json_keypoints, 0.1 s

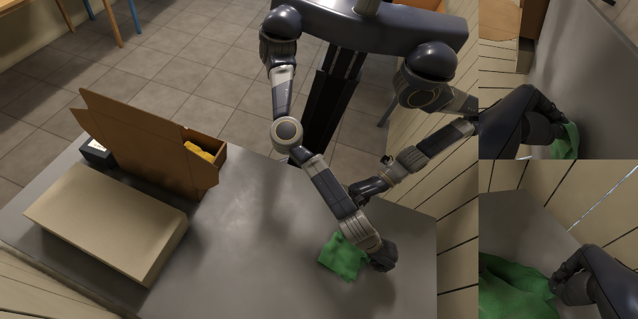R 462 285 820, -1 6 -100, -21 98 6, 0, tips 15 43 124, 22 48 125, 5 52 126, -12 47 122, -28 49 109. L 345 206 837, 56 15 -82, -25 97 0, 0, tips 14 -43 124, 22 -50 126, 2 -47 125, -12 -47 122, -28 -49 109. Base. Camera 858 -24 1642, -55 -21 -81, -40 92 4
{"right": {"points": [463.0, 277.7, 939.5, 463.6, 275.5, 819.1, 459.4, 295.0, 820.4], "thumb": [15.1, 42.5, 124.0], "index": [21.7, 48.3, 125.0], "middle": [4.7, 52.4, 126.1], "ring": [-12.3, 47.2, 122.1], "little": [-27.6, 49.0, 109.2]}, "left": {"points": [278.2, 188.5, 935.6, 342.4, 215.9, 837.4, 347.4, 196.6, 837.4], "thumb": [14.3, -43.3, 124.1], "index": [22.0, -50.1, 125.6], "middle": [2.5, -47.4, 125.2], "ring": [-12.1, -46.7, 121.8], "little": [-27.8, -49.1, 109.4]}, "base": [0.0, 0.0, 0.000]}

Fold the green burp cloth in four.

{"right": {"points": [462.8, 277.5, 944.0, 463.2, 275.4, 823.6, 459.1, 294.9, 824.9], "thumb": [19.8, 76.5, 105.1], "index": [18.3, 28.8, 115.5], "middle": [4.9, 40.4, 119.9], "ring": [-12.3, 47.1, 122.1], "little": [-27.1, 49.1, 109.1]}, "left": {"points": [278.4, 188.8, 935.3, 342.5, 216.2, 837.1, 347.6, 196.9, 837.1], "thumb": [20.0, -78.7, 104.2], "index": [18.2, -27.8, 114.8], "middle": [4.6, -37.2, 120.1], "ring": [-12.1, -47.5, 121.8], "little": [-27.8, -49.9, 109.4]}, "base": [-0.2, 0.0, 0.000]}
